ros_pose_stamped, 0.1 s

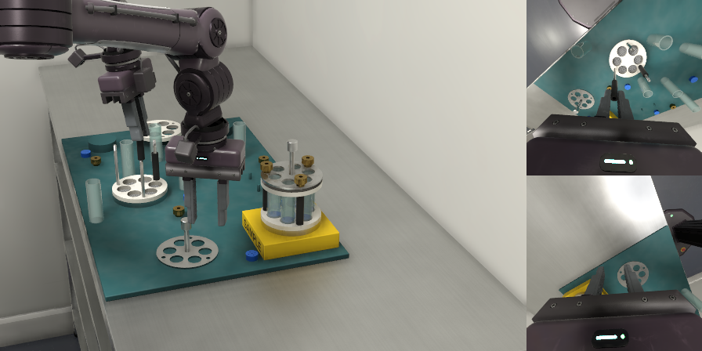R 450 -337 131, -1 0 -100, -89 46 0, 36. L 405 -50 159, 14 -11 -98, 65 76 0, 12. Base. Camera 173 -1420 748, 29 85 -44, 95 -32 0
right_pose: {position: {x: 0.4505, y: -0.3370, z: 0.1314}, orientation: {x: 0.518, y: -0.855, z: 0.000, w: 0.003}}
right_gripper: {position: 0.0356}
left_pose: {position: {x: 0.4050, y: -0.0497, z: 0.1591}, orientation: {x: 0.344, y: 0.935, z: -0.030, w: 0.083}}
left_gripper: {position: 0.0118}
base: {forward: 0.0000, left: 0.0000, turn_left: 0.000}

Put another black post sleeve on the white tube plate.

right_pose: {position: {x: 0.4505, y: -0.3369, z: 0.1314}, orientation: {x: 0.518, y: -0.855, z: 0.000, w: 0.004}}
left_pose: {position: {x: 0.4052, y: -0.0491, z: 0.1345}, orientation: {x: 0.344, y: 0.935, z: -0.029, w: 0.083}}
left_gripper: {position: 0.0074}
base: {forward: 0.0000, left: 0.0001, turn_left: 0.000}
